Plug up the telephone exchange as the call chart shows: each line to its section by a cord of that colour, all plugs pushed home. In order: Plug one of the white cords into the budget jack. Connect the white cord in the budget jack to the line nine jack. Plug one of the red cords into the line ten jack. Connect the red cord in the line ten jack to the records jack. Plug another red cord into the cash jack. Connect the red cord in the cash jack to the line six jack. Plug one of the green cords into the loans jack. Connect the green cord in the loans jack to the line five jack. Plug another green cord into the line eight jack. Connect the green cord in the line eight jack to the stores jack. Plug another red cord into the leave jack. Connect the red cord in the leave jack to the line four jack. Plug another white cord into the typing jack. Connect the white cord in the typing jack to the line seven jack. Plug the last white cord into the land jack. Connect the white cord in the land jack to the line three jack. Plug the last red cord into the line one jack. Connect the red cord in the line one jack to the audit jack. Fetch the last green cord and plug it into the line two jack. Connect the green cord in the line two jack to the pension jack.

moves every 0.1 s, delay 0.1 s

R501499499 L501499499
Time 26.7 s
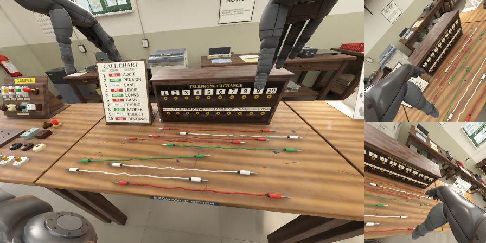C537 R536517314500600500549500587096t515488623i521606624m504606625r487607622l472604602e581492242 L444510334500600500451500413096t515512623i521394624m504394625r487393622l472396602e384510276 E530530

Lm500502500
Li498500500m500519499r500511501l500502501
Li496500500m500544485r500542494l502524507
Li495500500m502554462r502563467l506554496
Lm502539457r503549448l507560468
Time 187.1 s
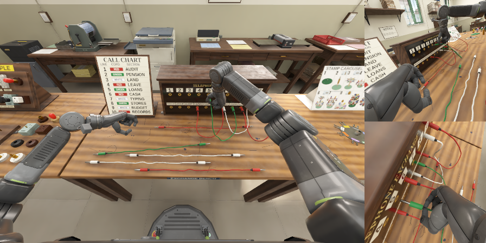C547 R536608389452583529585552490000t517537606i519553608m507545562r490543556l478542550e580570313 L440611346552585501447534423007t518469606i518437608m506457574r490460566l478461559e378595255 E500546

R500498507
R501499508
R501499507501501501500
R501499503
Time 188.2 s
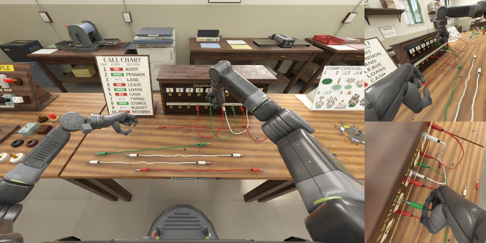C547 R536607392452582532584553490000t517537606i519553608m507545562r490543556l478542550e578570314 L440611346552585501447534423007t518469606i518437608m506457574r490460566l478461559e378595255 E500546

hold
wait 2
R501499502500499499500
R501499505
R500498507
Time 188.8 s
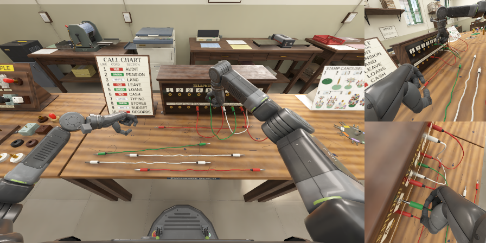C547 R536607393452582531585553491000t517537606i519553608m507545562r490543556l478542550e577569315 L440611346552585501447534423007t518469606i518437608m506457574r490460566l478461559e378595255 E500546

R501498508
R501498509t502509496i502492495l501500501
R500499510t502510495i502490494
R500498511t502511495i502489494
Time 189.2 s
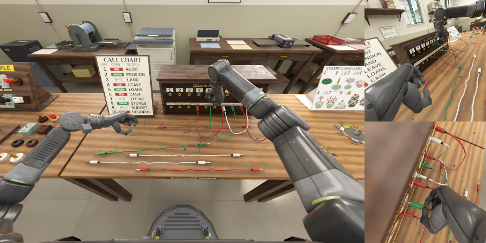C547 R536607397452582531585552491000t517537606i521553608m507545562r490543556l478542551e574568316 L440611346552585501447534423007t518469606i518437608m506457574r490460566l478461559e378595256 E500546

R500498512t502512494i501488493
R500498512t503513493i502487492
R500498511t503514492i503486491
hold
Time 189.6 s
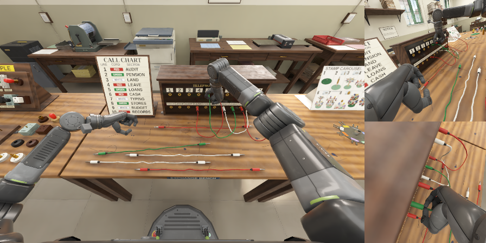C547 R536607400453583531585552490000t516538606i519553608m507545562r490543556l478542551e570566318 L440611346552585502447534423007t518469606i518437608m506457574r490460566l478461559e378595257 E500546

hold
hold
R502499505
R503500501m500500501
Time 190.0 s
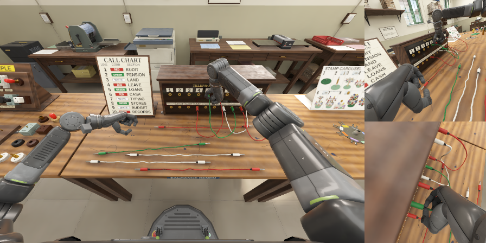C546 R536607400453582531585552491000t515538606i519553608m507545562r490543556l478542551e571566318 L440611346552585502447534423007t518469606i518437608m506457574r490460566l478461559e378595257 E500546

R503500500t503509495i502491494m500500503r500499502l500499501
R502500500t502500499i500501498m500499506r500498506l500499503
R502499499t502494500i499508499m500497508r500496507l501497506
R503498497t502493501i499509500m499499508r500498507l501498507 L501499499
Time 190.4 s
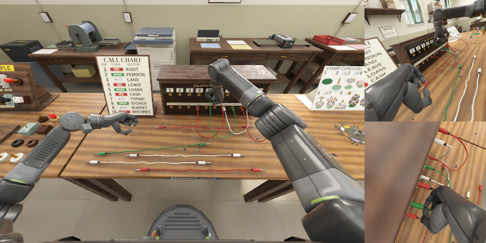C547 R536607399452582531585552491000t516536606i519556607m507543568r490541561l478540554e573567316 L440611346553585501447534423007t518469606i518437608m506457574r490460566l478461559e378595256 E500546

R505494491t502494501i499509501e511498498 L499500499500498500500
R507490484t501497500i499507501m500501503r500500502 L497500498499497500500
R508487475500498500500t500499500r500500501 L495500497498496500500
R508486466500495500500t499501500 L494501498498495500500
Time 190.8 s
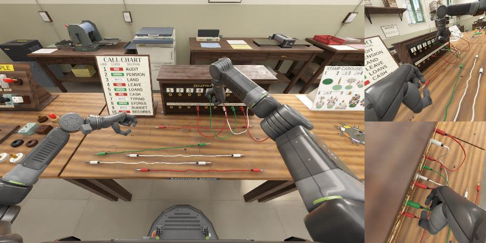C547 R538605393452582531585552492008t518530606i518565608m506543574r490540565l479539559e580567314 L439612345553585502449533420007t518469606i518437608m506457574r490460566l478461559e378594253 E500546

R505485456499491500500i499500500 L492502499497494500500
R503485448500487500500i500497500 L490504499496493500500
R504487447502483499500e540505478 L487504500496492501500
R506490451505478498500e541503475 L486505500496491501500
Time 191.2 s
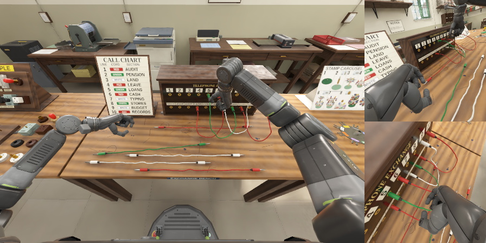C547 R539599374448582524585552508007t517531607i518564608m507543574r490540566l479539559e595571307 L434614346552585503458529414007t518469606i518437608m506457574r490460566l478461559e375592251 E500546

R508495462509475498500e538503473 L486505499495490500500
R509501471512473497500e536504471 L484505499494489500500
R510503479514471497500 L484505499494489500500
R511506481515469496500 L483506499495489500500
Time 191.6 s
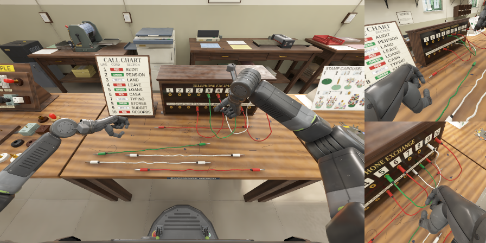C547 R543599361444581517577543546007t517531607i518563608m507543574r490540566l479539559e610572296 L427616346552585504471522407007t518469606i518437608m506457574r490460566l478461559e373589248 E500546

R512506484517468496500 L483506499495489500500
R512507486518468496500 L483506499494488501500
R512508488518468496500 L483506500494488500500
R512509490517469497500 L483506499494489500500
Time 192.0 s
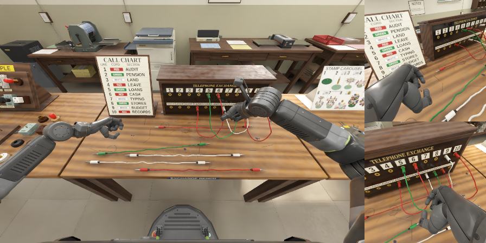C547 R547602355443581511549523584007t517531607i518563608m507543574r490540566l479539559e623572280 L420619346552585505487514402007t518469606i518437608m506457574r490460566l478461559e370585245 E500546

R512509491518469497500 L484506500495490500500
R511509491518469497500 L485505500495490501500
R510509491517469496500 L487505500495491500500
R510509492517469496500 L488504500496492500500
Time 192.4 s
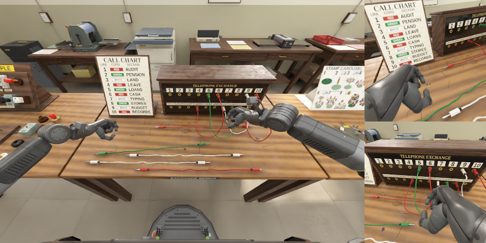C547 R552606351443582505507498600007t517531607i518563608m507543574r490540566l479539559e631569266 L413622346551586506501507400007t518469606i518437608m506457574r490460566l478461559e369582243 E500546

R510507494516473497500 L491503500497494500500
R509506495514477498500 L493502500497495500500
R508506495513478497500 L494502500498496500500
R508507494513477497500 L494502500498496501500
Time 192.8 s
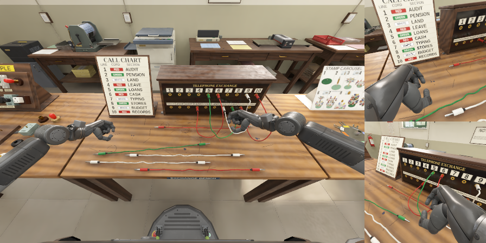C547 R555609349445584502471479593007t517531607i518563608m507543574r490540566l479539559e633567261 L410623346551586507509503400007t518469606i518437608m506457574r490460566l478461559e368580242 E500546

R507506494513477497500 L495502500498497501500
R505505494511480498500 L496501500498497500500
R504502496509486499500 L496501500
R502501498505492500500
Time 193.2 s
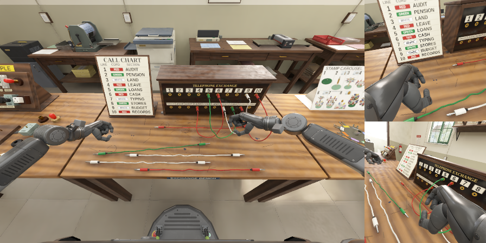C547 R558612347447585501448466578007t517531607i518563608m507543574r490540566l479539559e632570260 L408624346550586507513500401007t518469606i518437608m506457574r490460566l478461559e368580242 E500546

L499500500500499500500
hold
hold
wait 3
R500500501
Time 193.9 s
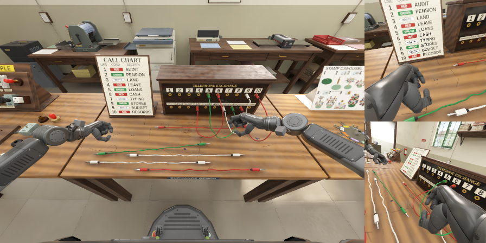C547 R558612347447585501445465576007t517531607i518563608m507543574r490540566l479539559e632571260 L408624346550586507514500401007t518469606i518437608m506457574r490460566l478461559e368580242 E500546

hold
hold
hold
B500498500
B500493500
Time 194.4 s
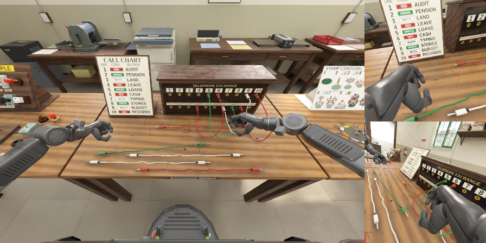C547 R558612347447585501445465576007t517531607i518563608m507543574r490540566l479539559e632571261 L408624346550586507514500401007t518469606i518437608m506457574r490460566l478461559e368580242 E500546

L500499500 B500484500
B500475500
R504501500500500500500 B499466500
R504501500 B499459500
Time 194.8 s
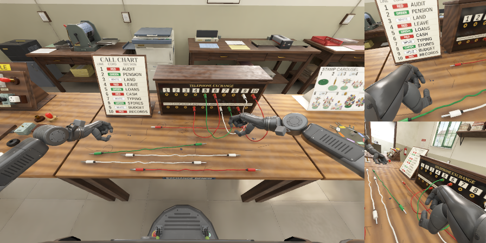C547 R559612347447585501445465576007t517531607i518563608m507543574r490540566l479539559e633571260 L408624346550586507514500401007t518469606i518437608m506457574r490460566l478461559e369580242 E500546

B499451500
B500446500
B499441500
B499438500
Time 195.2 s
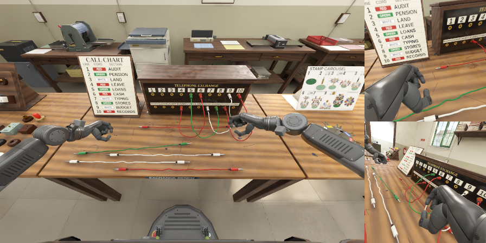C547 R558612347447585501445465576007t517531607i518563608m507543574r490540566l479539559e632571261 L408624346550586507514500401007t518469606i518437608m506457574r490460566l478461559e368580242 E500546

B499435500
B499434500
B499433500
B499435500
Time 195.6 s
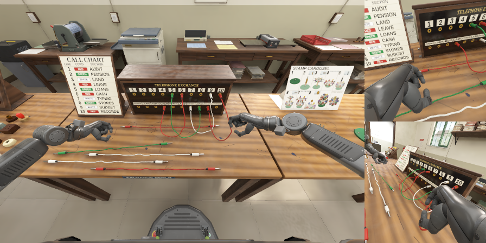C547 R558612347447585501445465576007t517531607i518563608m507543574r490540566l479539559e632571261 L407624346550586507514500401007t518469606i518437608m506457574r490460566l478461559e368580242 E500546

R500499500 B499437500
B499440500
B500446500
B500451500
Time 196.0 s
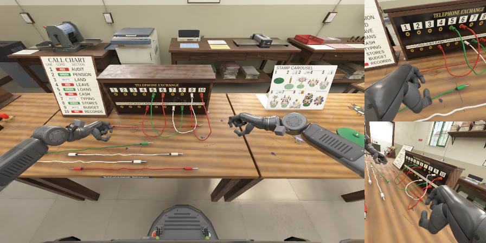C547 R558612347447585501445465576007t517531607i518563608m507543574r490540566l479539559e631571261 L407624346550586507514500401007t518469606i518437608m506457574r490460566l478461559e367580242 E500546

B499457500
B499465500
B500473500
B500482500
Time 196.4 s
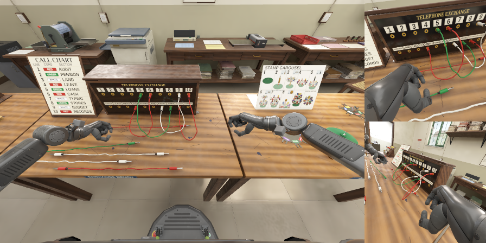C547 R557612347447585501445465576007t517531607i518563608m507543574r490540566l479539559e630571261 L407624346550586507514500401007t518469606i518437608m506457574r490460566l478461559e366580242 E500546

B500491500
hold
hold
hold
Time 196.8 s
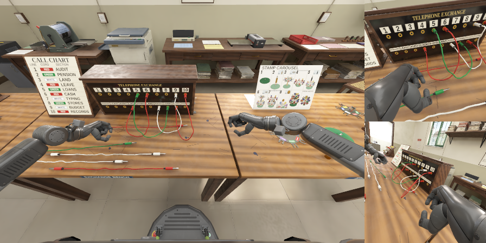C547 R558612347447585501445465576007t517531607i518563608m507543574r490540566l479539559e632571261 L407624346550586507514500401007t518469606i518437608m506457574r490460566l478461559e368580242 E500546

hold
hold
hold
hold
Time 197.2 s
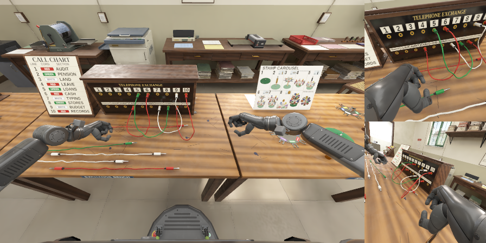C547 R558612347447585501445465576007t517531607i518563608m507543574r490540566l479539559e632571261 L408624346550586507514500401007t518469606i518437608m506457574r490460566l478461559e367580242 E500546

hold
L500501500
L500510500
L501521499500501500500
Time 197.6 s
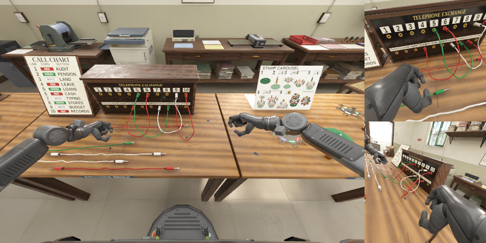C547 R558612347447585501445465576007t517531607i518563608m507543574r490540566l479539559e632571261 L408626346550586507514500401007t518469606i518437608m506457574r490460566l478461559e368580242 E500546

L501532499
L501536499500501500500
L501532499
L501522499500501500500
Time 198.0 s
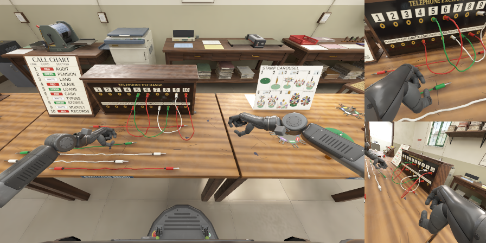C547 R558612347447585501445465576007t517531607i518563608m507543574r490540566l479539559e632571261 L408639345551586506513500401007t518469606i518437608m506457574r490460566l478461559e371588242 E500546

L500511499
hold
hold
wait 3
L500499501
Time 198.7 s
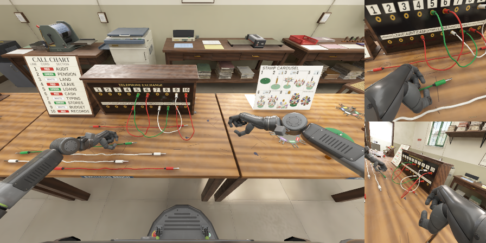C547 R558612347447585501445465576007t517531607i518563608m507543574r490540566l479539559e632571261 L408642345551586506512500401007t518469606i518437608m506457574r490460566l478461559e372589242 E500546

hold
hold
L500499500
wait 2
L508506504
L516512507
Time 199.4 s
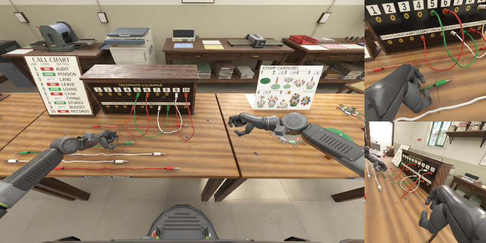C547 R558612347447585501445465576007t517531607i518563608m507543574r490540566l479539559e632571261 L408642345550586506512500401007t518469606i518437608m506457574r490460566l478461559e373590243 E500546

L519516508
L514515506
L507515503
L502514501
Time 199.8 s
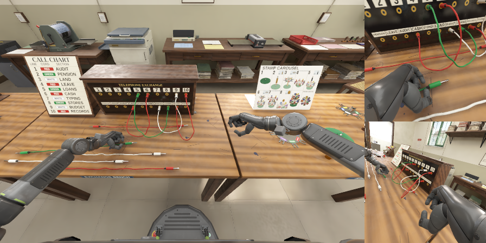C547 R558612347447585501445465576007t517531607i518563608m507543574r490540566l479539559e632571261 L414649348551586506512500401007t518469606i518437608m506457574r490460566l478461559e377597245 E500546

L500508500
hold
L500502499500500501500i500500501
Lt499498501i500502501
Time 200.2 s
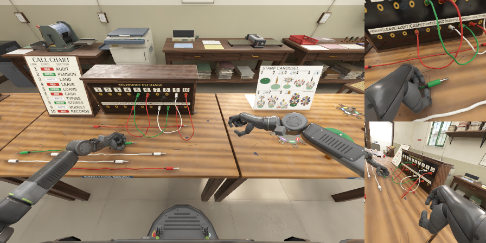C547 R558612347447585501445465576007t517531607i518563608m507543574r490540566l479539559e632571261 L415651349551586506512500401007t518469606i518437607m506457574r490460566l478461559e377598246 E500546

Lt499496501i500504501
Li500505500
Lt499497500i500505500
Lt499498500i500505500
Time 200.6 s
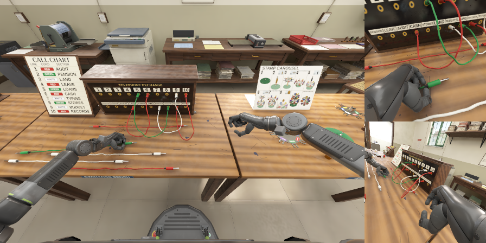C547 R558612347447585501445465576007t517531607i518563608m507543574r490540566l479539559e632571261 L415651349550586507512501401002t518466606i518441608m506457574r490460566l478461559e377598246 E500546

Lt499498500i500505500
Lt499498500i500505500
Lt499501500i500501500
Lt500497498i501504498m500500499r500499499l501499499
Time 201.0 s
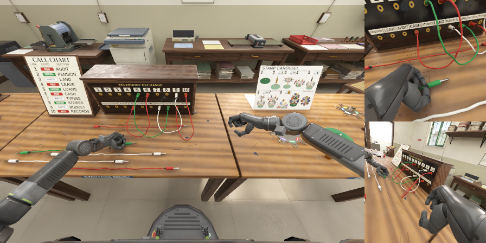C547 R558612347447585501445465576007t517531607i518563608m507543574r490540566l479539559e632571261 L415651349550586507512501401000t518464607i519446608m507457574r490460566l478461559e377598246 E500546

Lt500493496i501507496m500500497r500500497l501499497
L500501499t501491496i502509495r500500497
L500498499t500492496m500500497r500500497l501500497
L500494499m500500497r500500497
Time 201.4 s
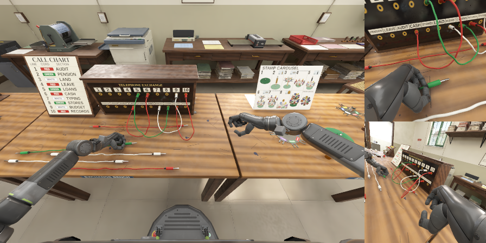C547 R558612347447585501445465576007t517531607i518563608m507543574r490540566l479539559e632571261 L415651349550586506512500401000t518463606i520447607m507457571r490460563l479460557e377597246 E500546

L500488500t500495497i499506497m500500497r500500497l500500498
L500483500t500497499i498503499m500500497r500500497l500500498
L500477500m500500497r500499497l500500498
L500475500m500500497l500499498
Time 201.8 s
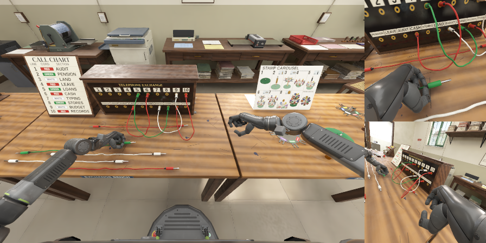C547 R558612347447585501445465576007t517531607i518563608m507543574r490540566l479539559e632571261 L415646348550586506512500401000t517464606i519447608m507456567r490460559l479460554e376595245 E500546

L500482500t501495498i501504498
L500493500m500499498r500499499l500499499
hold
hold
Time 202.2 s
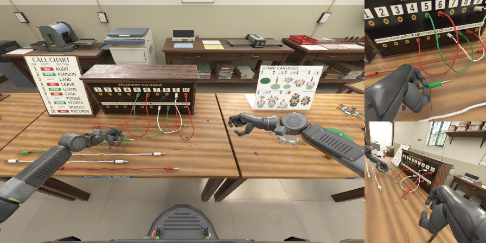C547 R558612347447585501445465576007t517531607i518563608m507543574r490540566l479539559e632571261 L415640348550586506512500401000t517464606i519447608m507456564r490459558l478459552e374593245 E500546

hold
L506488497497494498500t501494497i501506497r499499499
L513476495494486497500m500500499l500499499
L521463492491479496500t501493497i501506496
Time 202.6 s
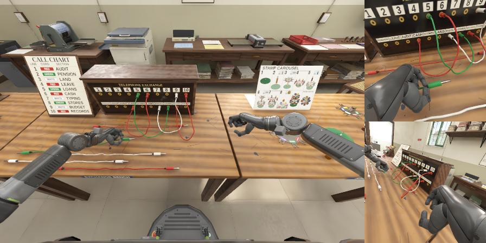C547 R558612347447585501445465576007t517531607i518563608m507543574r490540566l479539559e632571261 L417636348551585507521496402000t517464606i520447608m507455564r490458557l478459552e374592245 E500546

L527457491488473495500t501492496i501507495r500499499
L534456495486468494500t501490495i501509495
L540461500485466494500t501489494i501510494
L548468505484465493500t502488493i502511493
